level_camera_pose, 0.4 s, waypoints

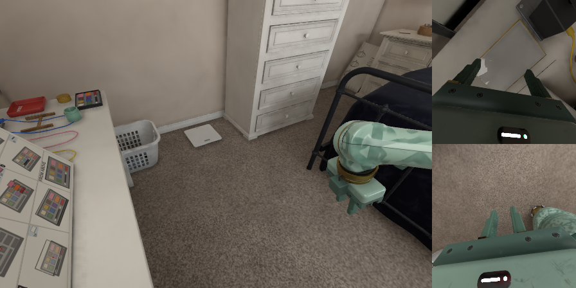R 325 433 306, 27 96 5, 24 -2 -97, 28. L -676 416 248, -30 94 15, 46 1 89, 95. Base. Camera 488, 0 62 78, 100 0 0
R581608327527596505524498403028 L331604312470594515546501589095 B500500500

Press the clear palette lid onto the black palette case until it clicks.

L330609312469594515546501589095
